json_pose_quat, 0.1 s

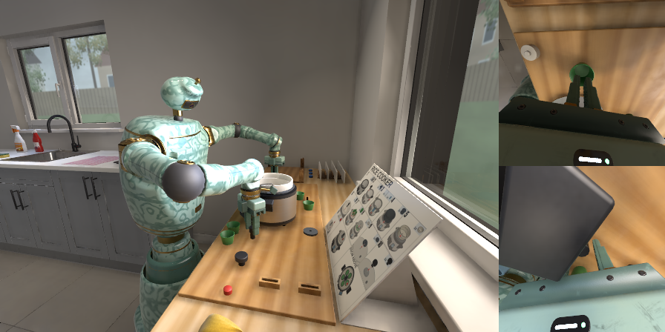R 437 -142 50, 1 0 -100, 71 -71 1, 40. L 438 433 76, 0 0 -100, 97 -26 0, 9. Base. Camera 615 -840 457, -24 94 -24, 97 24 -3
{"right": {"position": [0.437, -0.142, 0.050], "rotation": [0.002, 0.924, 0.383, 0.003], "gripper": 0.040}, "left": {"position": [0.438, 0.433, 0.076], "rotation": [0.001, 0.793, 0.609, -0.001], "gripper": 0.009}, "base": [0.000, 0.000, 0.000]}

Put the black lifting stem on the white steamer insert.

{"right": {"position": [0.438, -0.141, 0.050], "gripper": 0.011}}
